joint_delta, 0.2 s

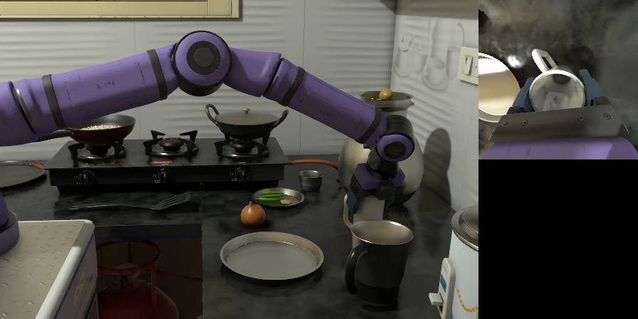R joints 76 70 -21 49 48 73 65, 390 -886 108, 41 9 -91, 19 -98 -1, 69. Camera -677 -515 541, 95 -7 -29, -7 -100 0

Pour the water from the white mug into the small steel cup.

R501500500500500501500481
